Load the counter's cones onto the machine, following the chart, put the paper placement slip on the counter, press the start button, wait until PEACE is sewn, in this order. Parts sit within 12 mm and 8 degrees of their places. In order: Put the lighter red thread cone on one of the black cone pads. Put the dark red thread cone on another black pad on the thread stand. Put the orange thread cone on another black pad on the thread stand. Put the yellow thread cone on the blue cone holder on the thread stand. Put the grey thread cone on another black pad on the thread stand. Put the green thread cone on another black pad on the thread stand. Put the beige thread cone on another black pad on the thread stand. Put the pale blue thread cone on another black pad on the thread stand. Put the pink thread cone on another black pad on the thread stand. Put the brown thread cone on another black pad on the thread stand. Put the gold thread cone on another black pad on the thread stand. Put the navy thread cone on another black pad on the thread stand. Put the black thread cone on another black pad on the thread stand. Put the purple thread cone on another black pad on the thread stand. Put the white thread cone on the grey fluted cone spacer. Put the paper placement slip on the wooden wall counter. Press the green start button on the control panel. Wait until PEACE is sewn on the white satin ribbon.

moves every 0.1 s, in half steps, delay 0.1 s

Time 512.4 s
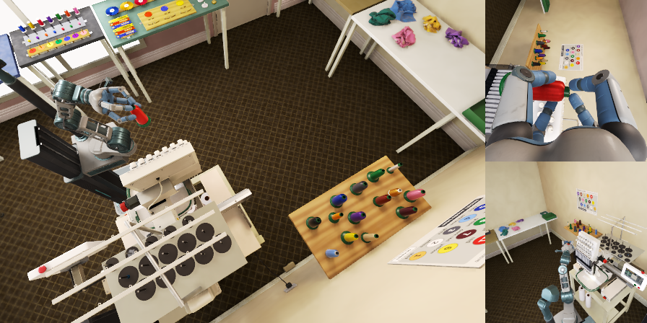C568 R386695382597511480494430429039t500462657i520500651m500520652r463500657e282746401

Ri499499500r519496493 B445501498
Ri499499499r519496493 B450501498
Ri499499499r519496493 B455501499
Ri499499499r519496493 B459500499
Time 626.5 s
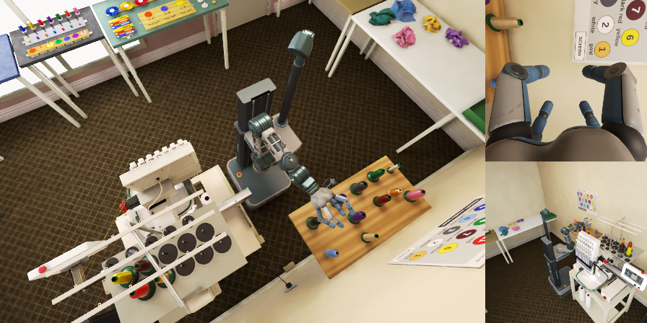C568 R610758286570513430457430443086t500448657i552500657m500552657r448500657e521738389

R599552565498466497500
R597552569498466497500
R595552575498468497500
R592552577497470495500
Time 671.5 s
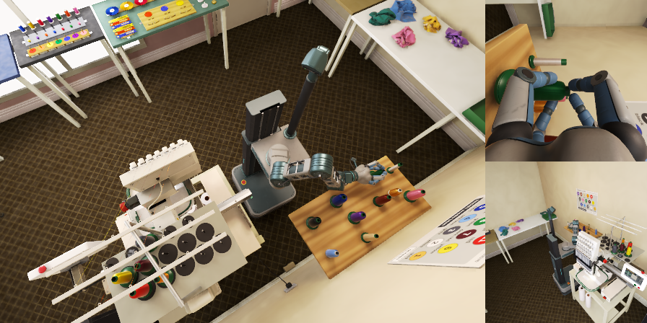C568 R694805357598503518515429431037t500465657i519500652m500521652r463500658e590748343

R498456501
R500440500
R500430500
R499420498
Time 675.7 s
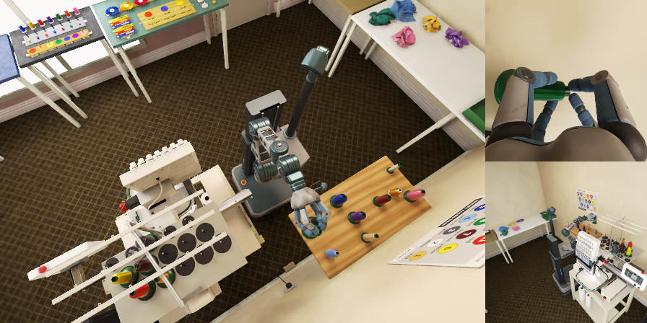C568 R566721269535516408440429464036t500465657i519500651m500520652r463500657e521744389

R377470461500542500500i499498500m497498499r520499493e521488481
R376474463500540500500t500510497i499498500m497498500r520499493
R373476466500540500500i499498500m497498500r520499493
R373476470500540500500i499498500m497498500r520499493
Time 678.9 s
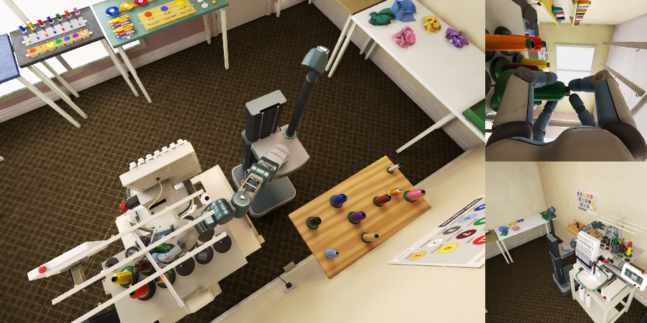C568 R425712249415506448461427556037t500465657i519500651m500521652r463500657e517746329

R502516499498498501500i499498499m496499499r520498493e496492524
R500522500i499498499m496499499r520498493
R500528500i499498499m496499499r520498493
R503534501i499498500m496499500r520498493
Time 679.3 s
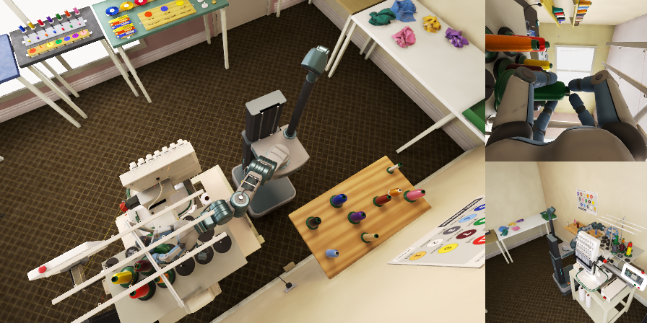C568 R424716249415505448461427556037t500465657i519500651m500521652r463500657e517744333

R501538502i500498500m496499500r520498493
R498542501i499498500m496499500r520498493
R500542500502500499500i499497500m496499500r520498493
R502538499i499497500m496499500r520498493
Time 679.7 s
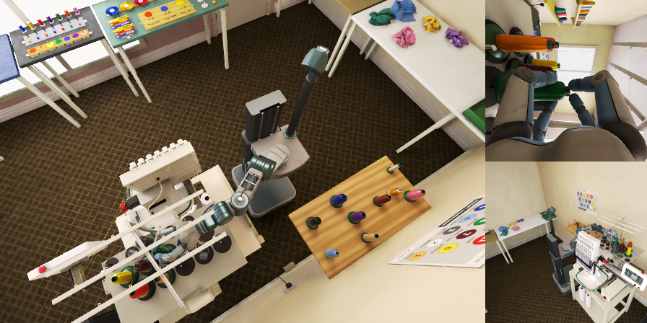C568 R425724249415505448461427556037t500465657i519500651m500521652r463500657e518742338

R500530500i499497499m496499499r520498493
R500524500i499497499m496499499r520498493
R500516500i499497499m496499499r520498493
R501510502i499497500m496499500r520498493
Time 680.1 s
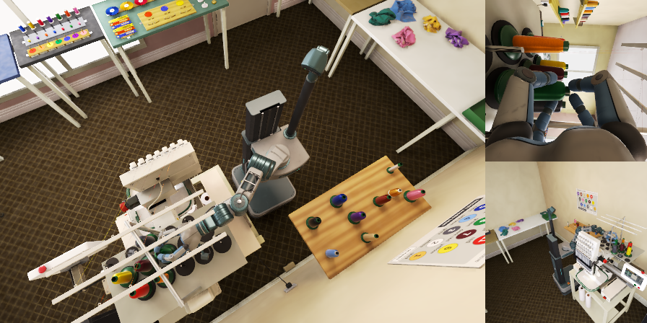C568 R425730249415505448461427556037t500465657i519500651m500521652r463500657e519741340

Ri499497500m496499500r520498493
R500502500i499497500m495499500r520498493
Ri499497500m495499500r520497493
Ri499497499m495499500r520497493
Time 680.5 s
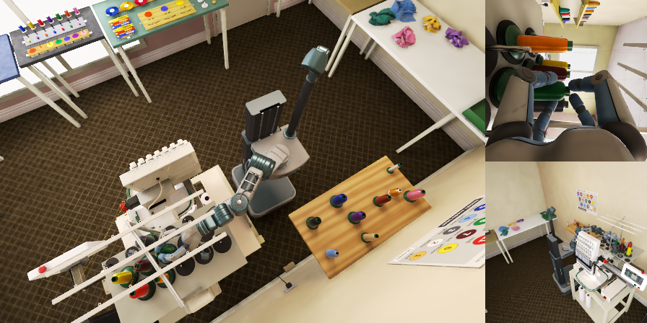C568 R425732249415505448461427556037t500465657i519500651m500521652r463500657e519741340

Ri499497499m495499500r520497493
Rt500505499i500499500m498500500r510499497
Rt500499500r499500500
Rt500498500i502500501m500502500r498500500
Rt500496500i504500501m500504501r496500500
Rt500493500i514500503m500513502r493500500
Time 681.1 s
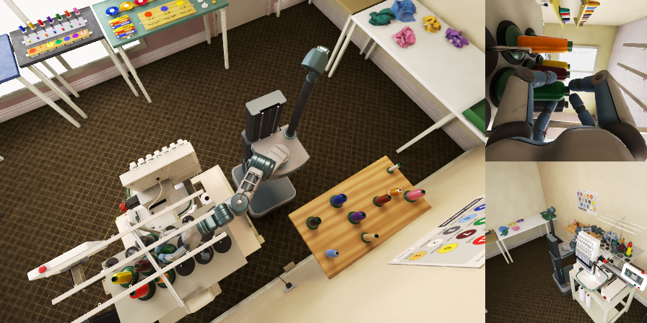C568 R425732249415505448461427556039t500463657i519500651m500521652r461500657e519741340

Rt500492500i517500504m500516504r493500500
Rt500496500i517500504m500515504r495500500
Rt500500499i512500503m500511503r501500500
Rt500502500i508500502
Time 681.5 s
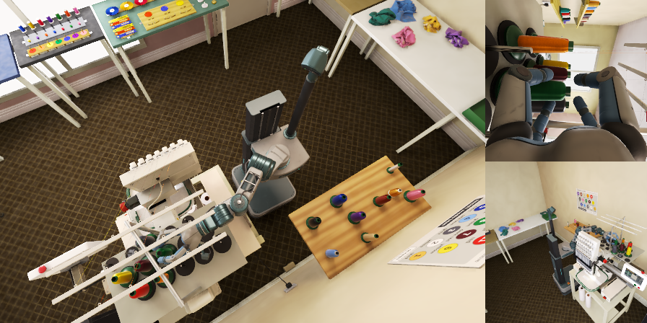C568 R425732249415506448461427555061t500455658i534500655m500535656r454500658e519741340

Rm500504501
hold
Rm500502500
hold
R500496500
R500486500
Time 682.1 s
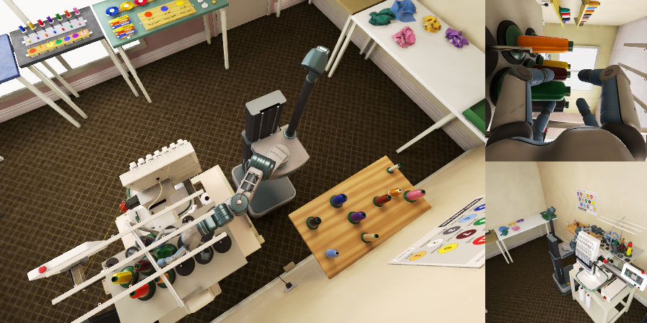C568 R425732249415506448461427556066t500457657i542500657m500542657r457500658e519741340

R500472500
R501450502
R506434501500498500500
R527450501500492500500
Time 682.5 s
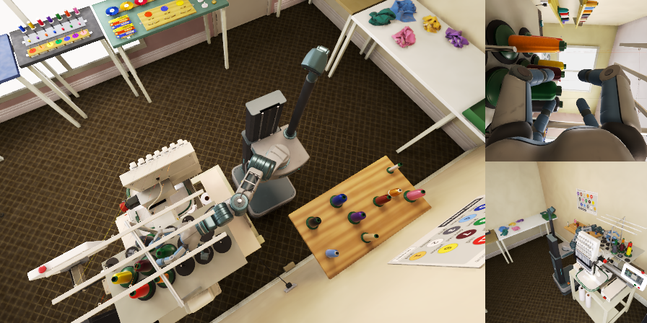C568 R425728249415506448461427555067t500457657i542500657m500543657r457500658e518742338

R553474501500482500500
R579486501502472499500
R599488498502464496500
R618494490502458496500e518484583
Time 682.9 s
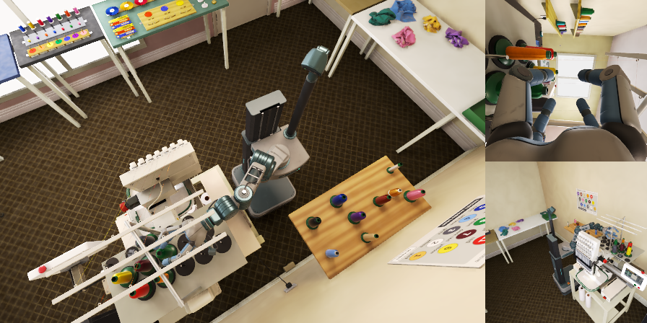C568 R435719249422506438454426550067t500457657i542500657m500543657r457500658e521739345

R629500486504456495500e513490580
R631506482505454497500
R631510477505454497500
R630518476505454497500
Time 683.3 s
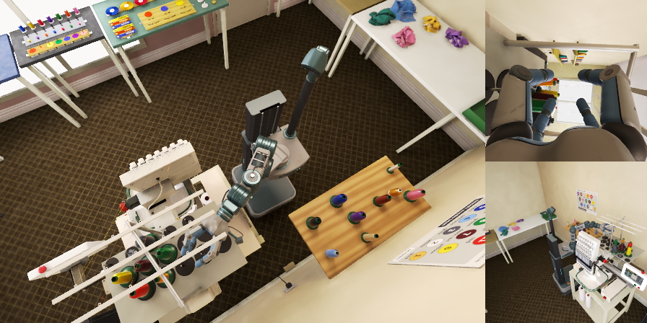C568 R461718246444509417440427532067t500457657i542500657m500543657r457500658e525737361

R627520475505454497500t500499500i501500500m500501500
R623524477505456497500
R620528479505458497500
R624530482505458497500
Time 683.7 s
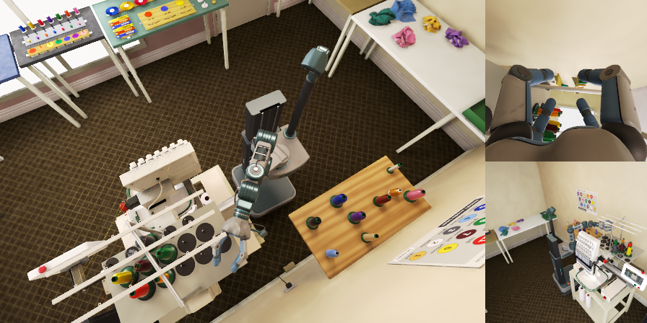C568 R489722240473513405432427510068t500457657i543500657m500543657r457500658e526737368

R625534483503456498500
R627538487503456498500
R628540491504454500500
R629540493503454501500
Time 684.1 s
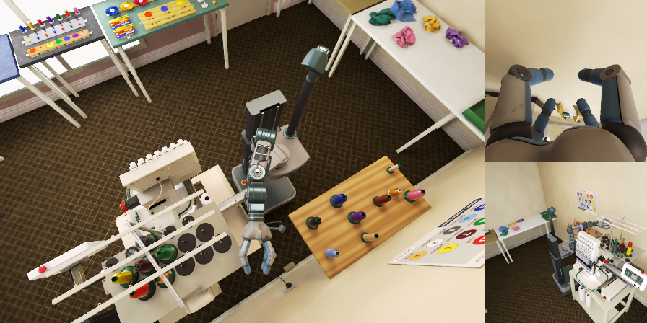C568 R515729237502515401431428487068t500456658i543500657m500544657r457500658e525737370

R628542496503456501500
R628546498502456499500
R627546501502456499500e489500469
R625546505502458499500e490502463
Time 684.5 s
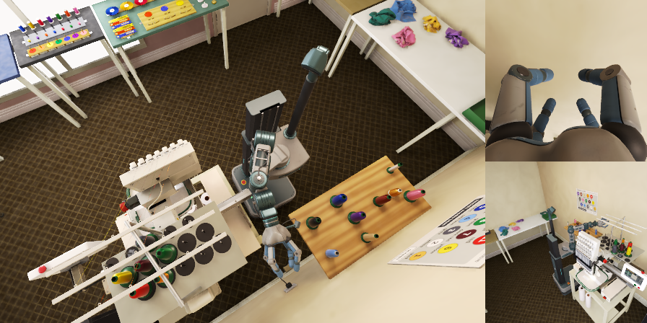C568 R543738237533517407439429465068t500456658i543500657m500544657r457500658e524737367

R624548508502458499500
R626550511502458499500
R626550514500458500500
R623550518500460500500
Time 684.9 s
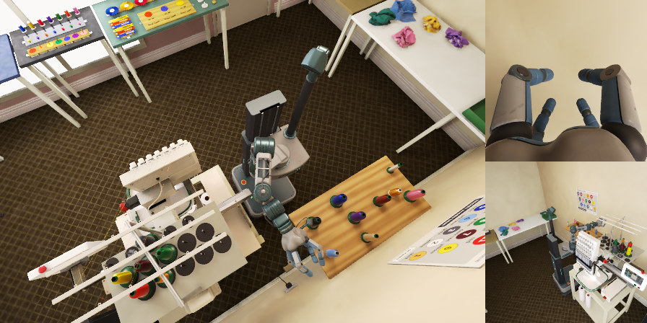C568 R567747238556518419450429450068t500456658i543500657m500544657r457500658e524737358

R622550519499460498500
R622552523499462498500
R620552527500462496500
R621552532500464496500
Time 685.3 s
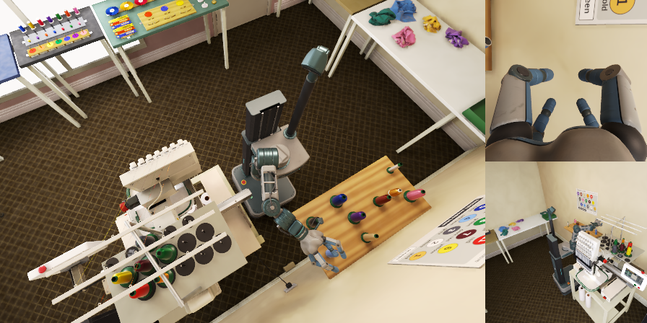C568 R597759243579517441468429437068t500456658i543500657m500544657r457500658e528739346

R619552533500466496500
R618554535497466495500
R618556538498466494500
R615556542498468494500
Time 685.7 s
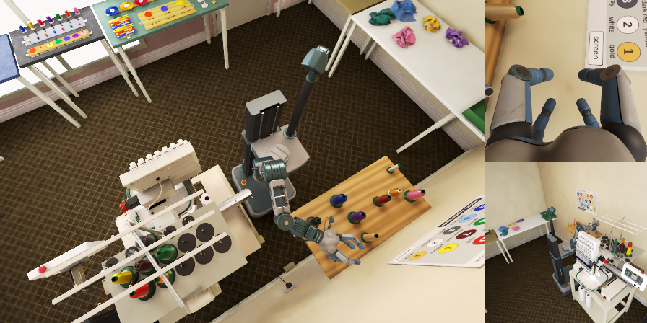C568 R623769251592514463483429431068t500456658i543500657m500544657r457500658e536743332

R614554543498470494500e555542438
R613556546500472493500
R609556546500474493500
R600550545500476493500
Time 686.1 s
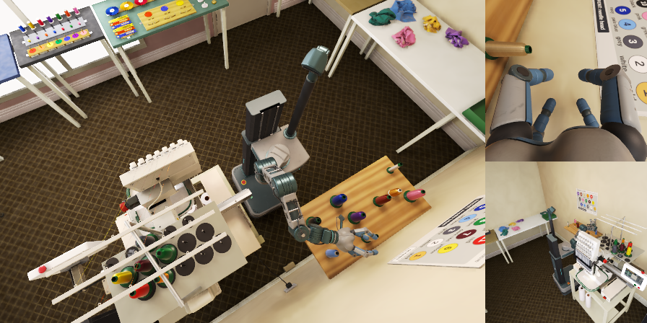C568 R647781261598509484495430429068t500456658i543500657m500544657r457500658e548752319

R584542538500480493500
R559530529500486496500
R538522518501492497500
R518510510499496498500
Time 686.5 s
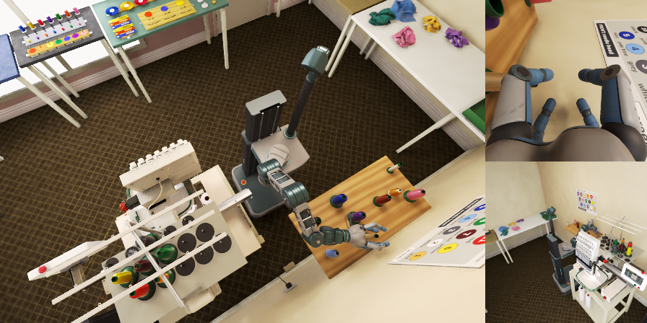C568 R665790269600505499503430429068t500456658i543500657m500544657r457500658e560760311

R505504504
hold
hold
hold
